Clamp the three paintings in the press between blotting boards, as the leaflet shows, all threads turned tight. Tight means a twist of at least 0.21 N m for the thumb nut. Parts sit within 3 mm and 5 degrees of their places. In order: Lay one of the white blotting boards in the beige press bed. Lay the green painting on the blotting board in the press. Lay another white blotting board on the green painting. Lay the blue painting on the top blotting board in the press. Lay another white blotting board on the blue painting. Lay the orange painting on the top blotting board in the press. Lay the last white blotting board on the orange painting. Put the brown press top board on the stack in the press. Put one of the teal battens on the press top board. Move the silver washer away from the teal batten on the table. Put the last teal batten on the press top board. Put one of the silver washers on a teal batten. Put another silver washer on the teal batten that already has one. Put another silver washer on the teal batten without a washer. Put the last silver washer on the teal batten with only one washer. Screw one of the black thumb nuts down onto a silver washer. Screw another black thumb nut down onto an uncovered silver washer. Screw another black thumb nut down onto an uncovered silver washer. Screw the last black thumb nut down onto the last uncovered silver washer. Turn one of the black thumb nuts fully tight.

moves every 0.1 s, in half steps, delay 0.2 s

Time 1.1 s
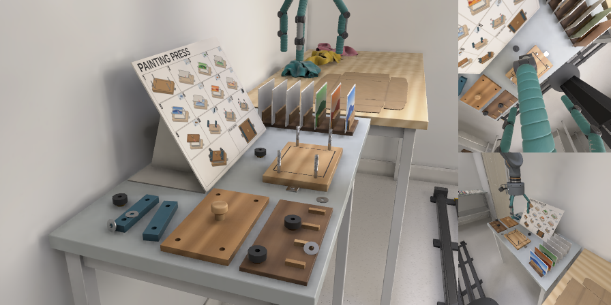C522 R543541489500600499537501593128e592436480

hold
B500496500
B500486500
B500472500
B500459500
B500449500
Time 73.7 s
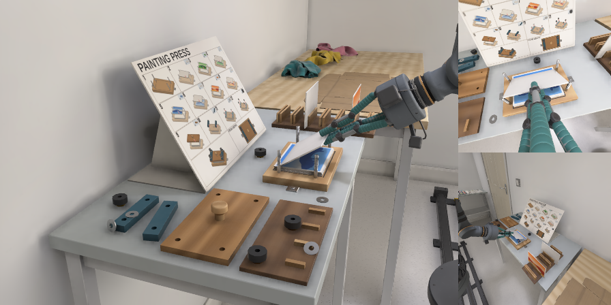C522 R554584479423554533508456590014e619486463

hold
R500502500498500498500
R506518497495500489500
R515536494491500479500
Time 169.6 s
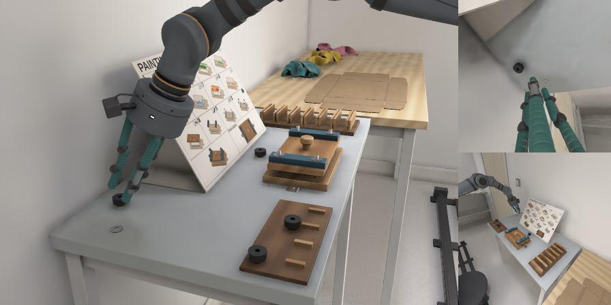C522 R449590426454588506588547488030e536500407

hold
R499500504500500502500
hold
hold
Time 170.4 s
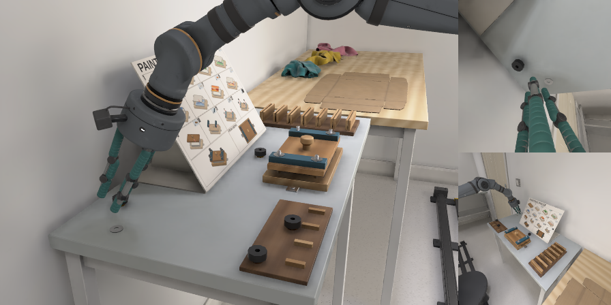C522 R447592425452587506587549488030e534504406

R484536482
R493536493
R498528498
R500516500
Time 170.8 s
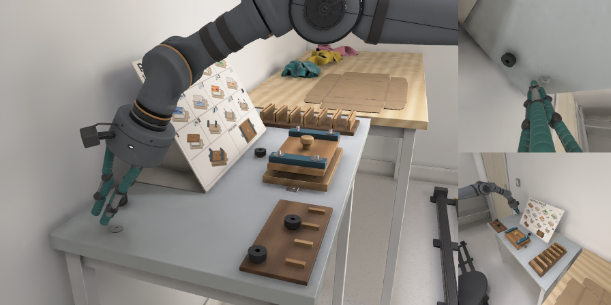C522 R443599420452588506587548488014e532512403

hold
hold
R519502497501500496500
R539502493499500492500
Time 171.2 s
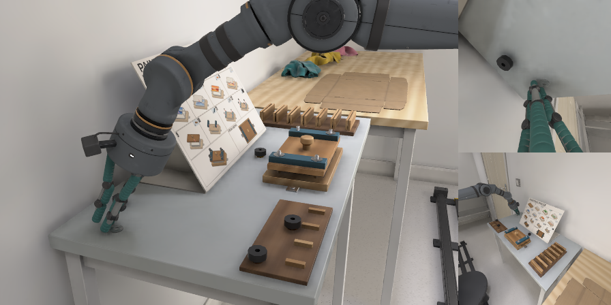C522 R443601420452588506587548488013e532513403

R556504492498500488500
R557504494498500488500
R557504494498500488500
R558504492500500488500
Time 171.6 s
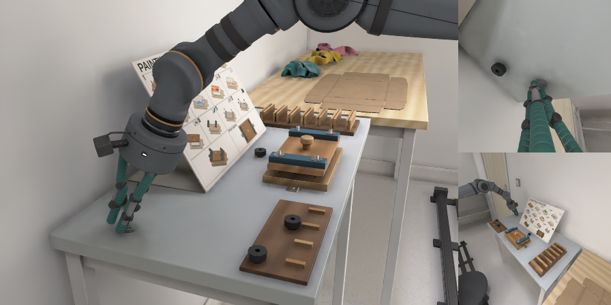C522 R452601419457590505589543488013e533507403

R558504490498500486500
R558504492498500486500
R557504496498500486500
R557504494498500486500
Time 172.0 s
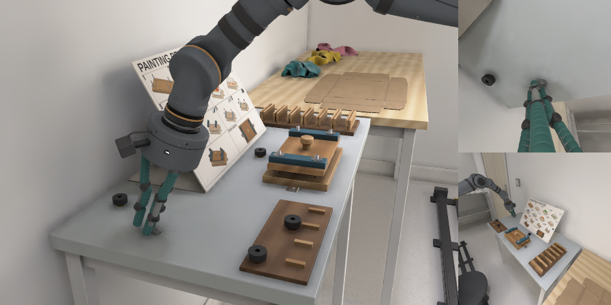C522 R465601417465594504593535488013e537496401

R551504493498500488500
R543504494499500490500
R527504496
R510504497499500496500
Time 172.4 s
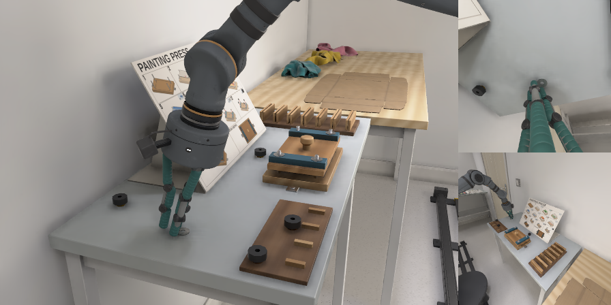C522 R475601416472596503595528487013e539492401

hold
hold
hold
R500484500501500496520
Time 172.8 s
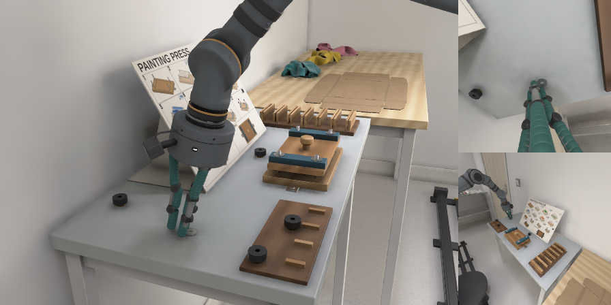C522 R477601416474597503596526487013e539491401

R504466501499502492500
R510458499497506479500
R518466499494512467500
R516476498494512467500
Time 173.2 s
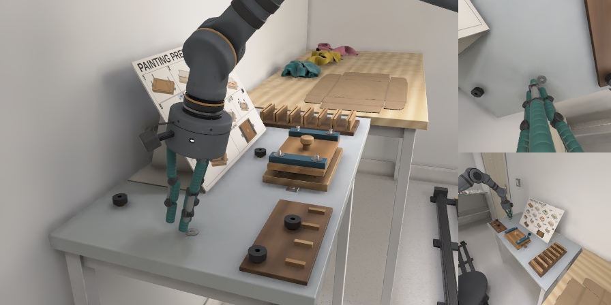C522 R478597415479598502597521486024e540489401

R512486500495508475500
R508494499498504488500
hold
hold
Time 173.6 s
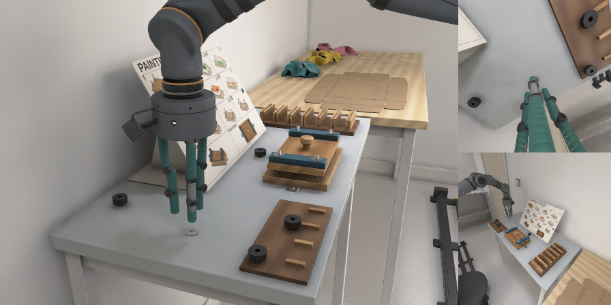C522 R482592415500600499598500479033e536496403

hold
R500514500
R502530500
R502538500
R502538500
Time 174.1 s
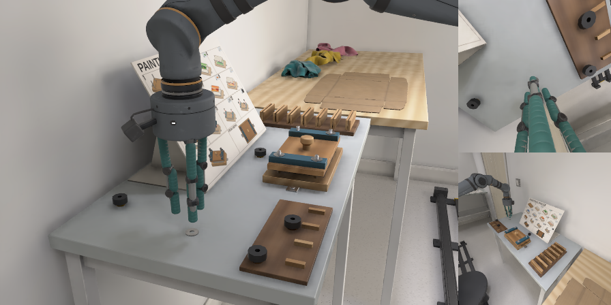C522 R482594415500600499598500479033e535499403

R502530500
R500522500
R498510500
hold
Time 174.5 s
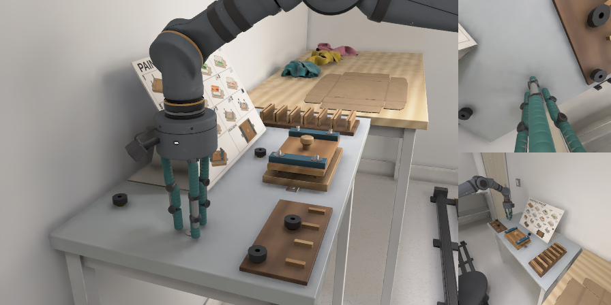C522 R483601415500600499598500479033e534502403

hold
R498504500500500500481
hold
hold
hold
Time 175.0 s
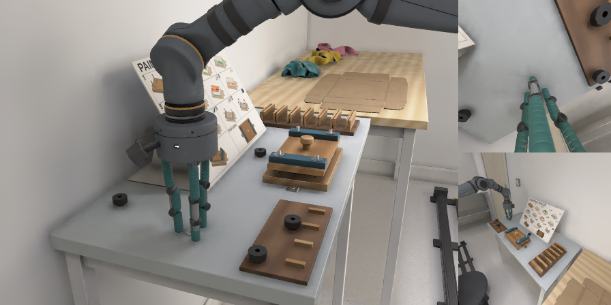C522 R483602415500600499598500479033e534502403

hold
hold
hold
hold
